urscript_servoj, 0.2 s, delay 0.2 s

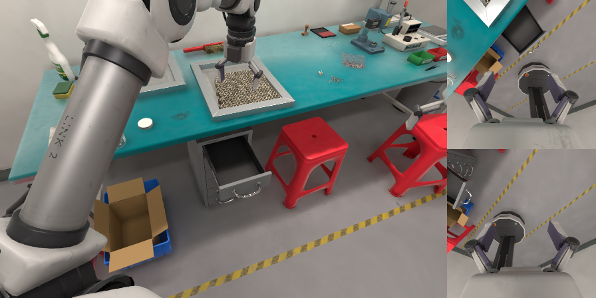R joints 132 0 61 0 -70 0, 680 -248 999, 0 0 -100, 0 -100 0, 96. L joints 132 0 61 0 -70 0, 680 248 998, 0 0 -100, 0 -100 0, 96. Torso joints 556. Camera 128 34 1367, 60 29 -74, 43 -90 0
servoj([2.3028, 0.0000, 1.0717, -0.0002, -1.2277, 0.0003]) # right
rq_move(0) # right
servoj([2.3009, 0.0002, 1.0731, 0.0002, -1.2243, -0.0004]) # left
rq_move(0) # left
set_torso([0.556])

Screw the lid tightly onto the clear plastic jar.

servoj([2.3014, -0.0011, 1.0690, 0.0005, -1.2298, 0.0008]) # right
servoj([2.3014, 0.1026, 1.1491, -0.0737, -1.1496, 0.1009]) # left
